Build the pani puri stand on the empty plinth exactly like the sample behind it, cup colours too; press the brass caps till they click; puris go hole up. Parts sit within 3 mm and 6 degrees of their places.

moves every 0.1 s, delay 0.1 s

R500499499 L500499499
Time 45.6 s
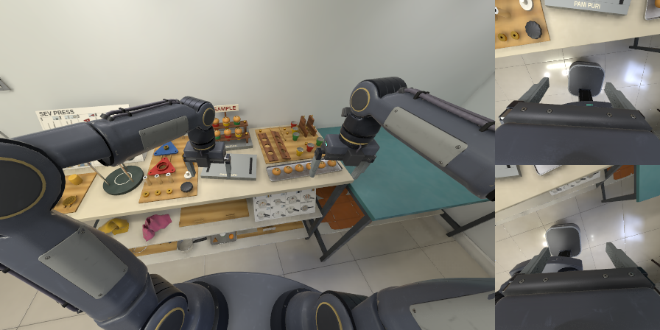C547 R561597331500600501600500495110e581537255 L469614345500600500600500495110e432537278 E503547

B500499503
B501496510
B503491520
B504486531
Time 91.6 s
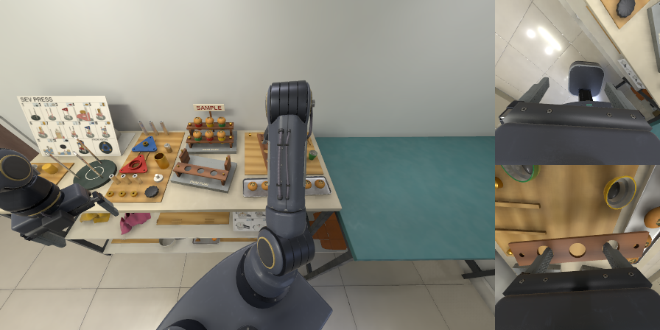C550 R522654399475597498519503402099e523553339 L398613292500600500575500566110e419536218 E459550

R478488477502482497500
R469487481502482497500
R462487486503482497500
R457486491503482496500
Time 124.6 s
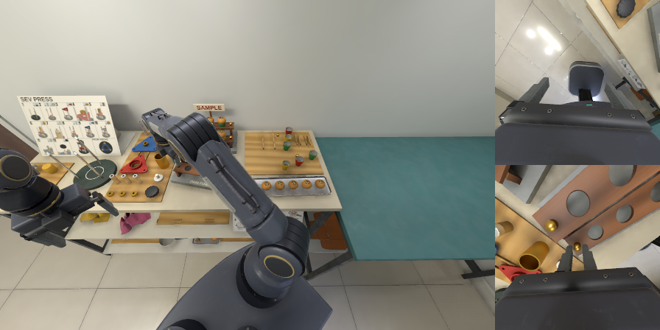C550 R420650378501600500574500433011e470566324 L398613292500600500575500566110e419536218 E459550

hold
R501503500
R501508499
R501511499
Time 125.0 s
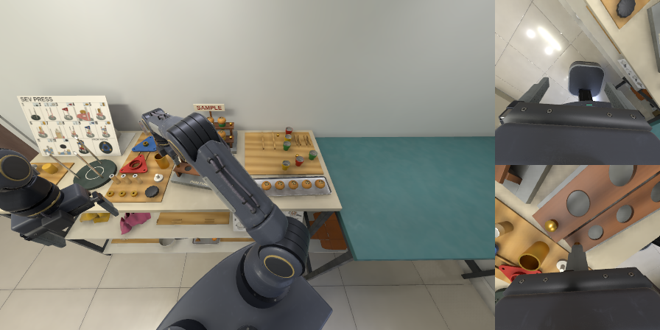C550 R420651379501600500574500433000e470566324 L398613292500600500575500566110e419536218 E459550

R501514499
R502516499
R502516499
hold
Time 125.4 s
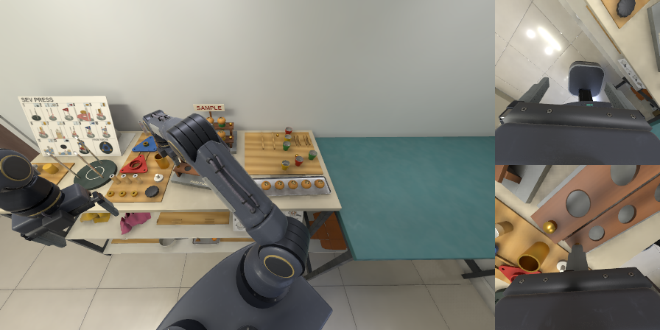C550 R419652379500600501575501433000e469567325 L398613292500600500575500566110e418536219 E459550

hold
R502519499
R502521499
hold
hold
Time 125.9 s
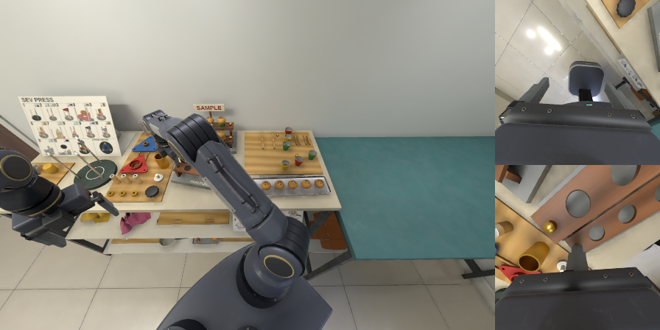C550 R419652380499600501575501433000e469567326 L398613292500600500575500566110e418536219 E459550

hold
R503507499
R504492499
R511474500
R522459500501499501510
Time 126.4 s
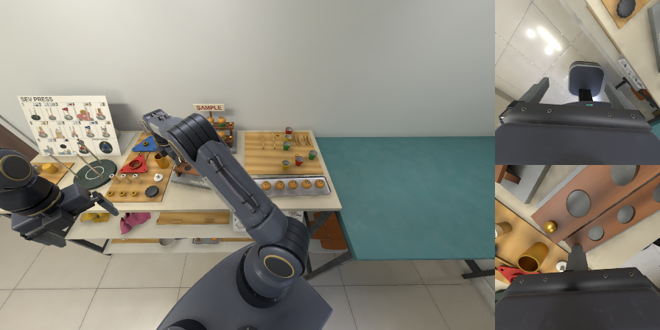C550 R420649379501600500574499433000e472564324 L398613292500600500575500566110e419536218 E459550

R537465500500498501507
R547480501500497500500
R552492504500496500500
R553499503500496500500
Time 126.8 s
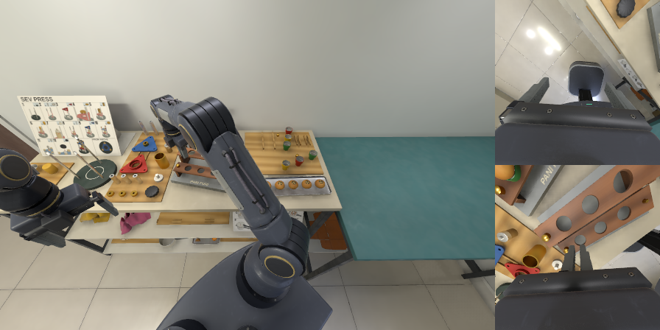C550 R434638379500600500576500435010e482554322 L398613292500600500575500566110e419536218 E459550

R554502503500497499500
R554502502500497499506
R554502502500496500500
R554501503500496500508
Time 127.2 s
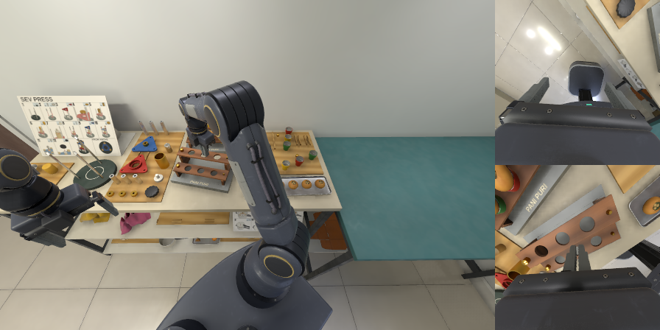C550 R457638381500600501580500440004e496546321 L398613292500600500575500566110e419536218 E459550

R554501503499497500500
R554502503499497500510
R552502502500496499500
R552501503500496499500
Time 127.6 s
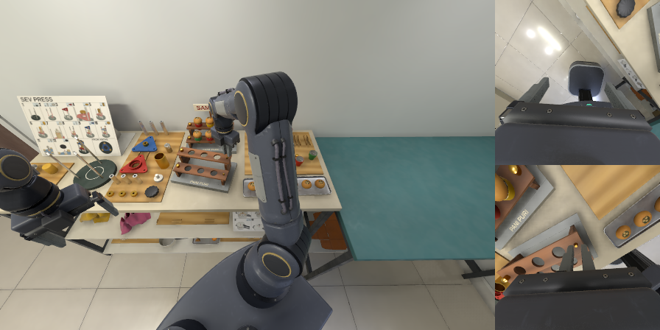C550 R480639383500600500583500444014e509542321 L398613292500600500575500566110e419536218 E459550

R552501505500497500500
R553502506500497500504
R553502508500496500500
R551502511500496500500
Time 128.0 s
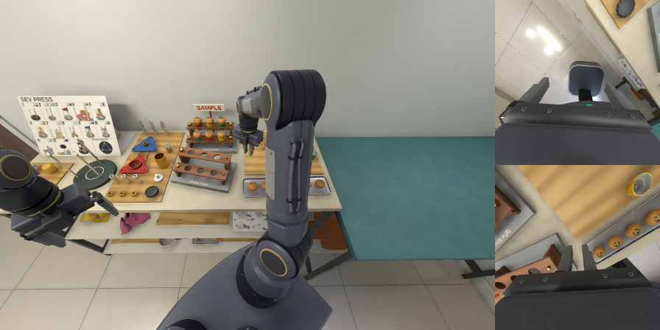C550 R504640385500600500586500449018e520540320 L398613292500600500575500566110e419536218 E459550

R550501514500497500500
R550501515500497500505
R550502517501497499500
R550502519501497499500
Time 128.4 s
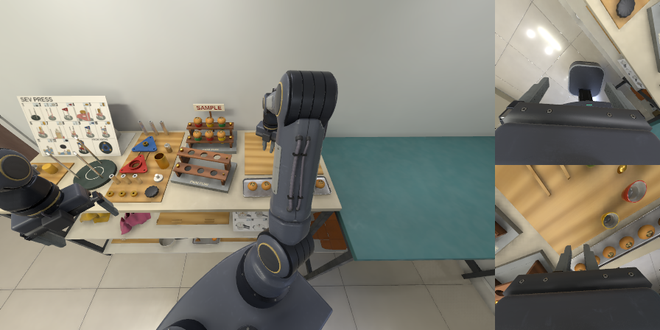C550 R528641392500600500589500454023e527543326 L398613292500600500575500566110e419536218 E459550

R549501520500496500500
R549502520500496500504
R548506520501496500500
R546511518501497500500
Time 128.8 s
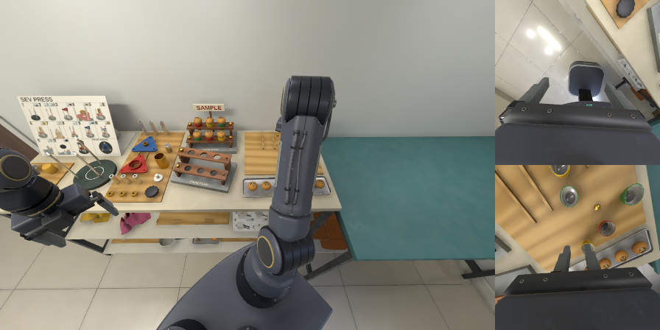C550 R547642400500600500591500458027e530548332 L398613292500600500575500566110e418536218 E459550

R537520515500497500500
R528527511
R516526506
R506520501
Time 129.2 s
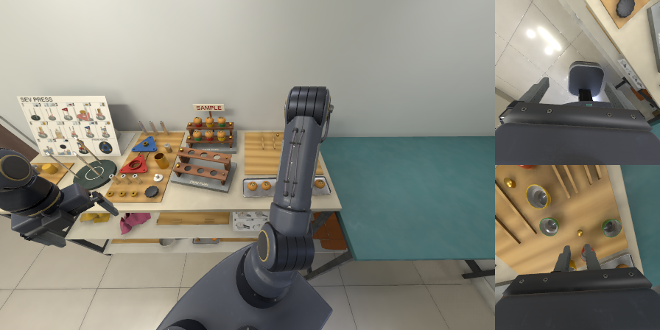C550 R564651407500600499593500462027e535558343 L398613292500600500575500566110e418536218 E459550

R501510499
hold
hold
hold
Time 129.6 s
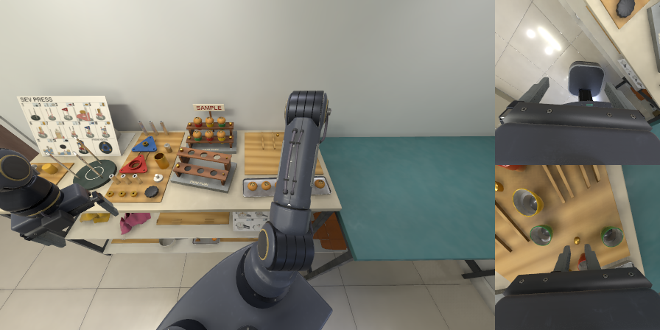C550 R566657408500600500593500462027e536561345 L398613292500600500575500566110e418536218 E459550

hold
hold
R498499498
hold
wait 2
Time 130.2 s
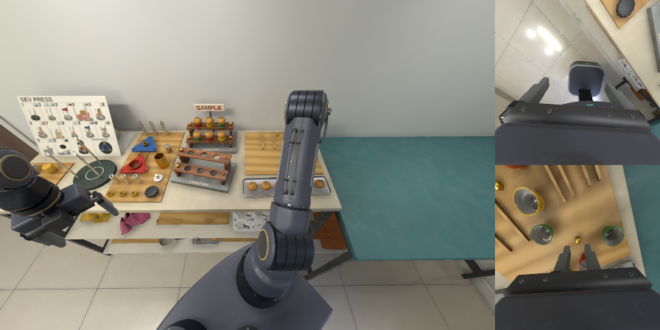C550 R565657408500600500593500462027e536561345 L398613292500600500575500566110e418536218 E459550

R500509499
R500519499501499500500
R500523499
R500520499e497511509
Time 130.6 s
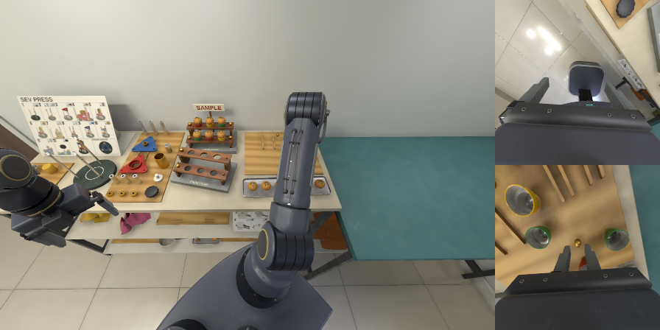C550 R565662408500600500593500463027e536563346 L398613292500600500575500566110e418536218 E459550

R499517498
R499512498
R500505499
hold
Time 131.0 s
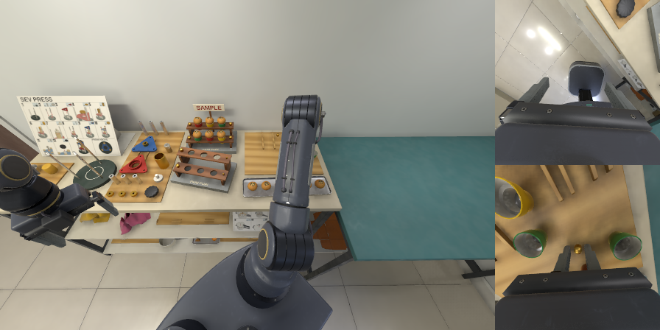C550 R565669408500600500593500463027e535566349 L398613292500600500575500566110e418536218 E459550

R500499499
R500499498500500500473
hold
hold
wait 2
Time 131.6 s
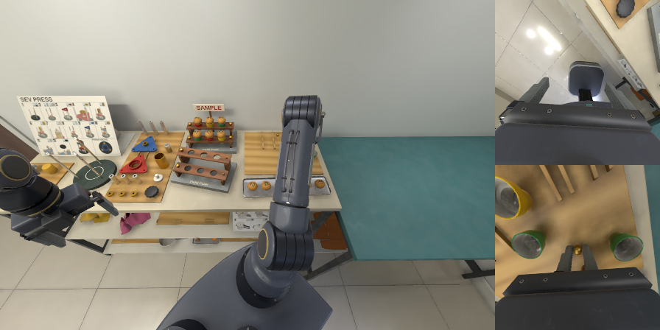C550 R565669408500600500593500463015e535567349 L398613292500600500575500566110e418536218 E459550

hold
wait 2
R497485498
R491471497
R478463493500499500500
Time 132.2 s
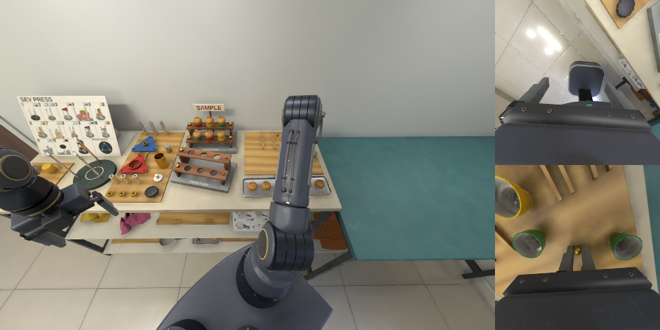C550 R565667407500600500593500463015e535566348 L398613292500600500575500566110e418536218 E459550

R466464489500498500500
R457470486500497500500
R452477485499497500500
R450482485499497500500
